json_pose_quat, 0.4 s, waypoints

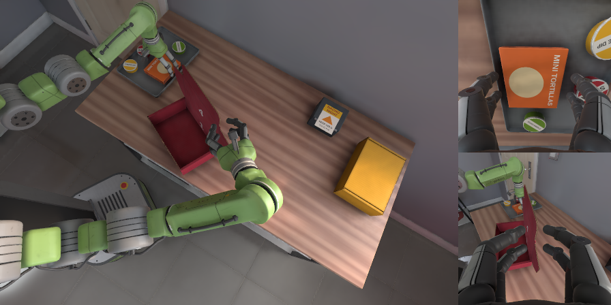R 633 -160 318, 18 85 -49, 98 -15 10, 28, tips 18 -22 146, 18 22 147, -18 22 147, -18 -22 147. L 625 333 42, 5 3 -100, -44 90 0, 119, tips 19 68 147, 18 -67 147, -18 -67 147, -18 67 147. Base. Camera 473 -377 947, 21 23 -95, 86 -51 7
{"right": {"position": [0.633, -0.160, 0.318], "rotation": [0.294, -0.640, -0.580, -0.409], "gripper": 0.028, "thumb": [0.018, -0.022, 0.146], "index": [0.018, 0.022, 0.147], "middle": [-0.018, 0.022, 0.147], "ring": [-0.018, -0.022, 0.147]}, "left": {"position": [0.625, 0.333, 0.042], "rotation": [0.028, -0.226, 0.974, 0.007], "gripper": 0.119, "thumb": [0.019, 0.068, 0.147], "index": [0.018, -0.067, 0.147], "middle": [-0.018, -0.067, 0.147], "ring": [-0.018, 0.067, 0.147]}, "base": [0.000, 0.000, 0.000]}

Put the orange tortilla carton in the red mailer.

{"right": {"position": [0.632, -0.161, 0.319], "thumb": [0.018, -0.022, 0.147]}, "left": {"position": [0.624, 0.334, 0.029], "rotation": [0.031, -0.225, 0.974, 0.007], "gripper": 0.111, "thumb": [0.019, 0.062, 0.147], "index": [0.018, -0.063, 0.147], "middle": [-0.018, -0.063, 0.147], "ring": [-0.018, 0.064, 0.147]}}
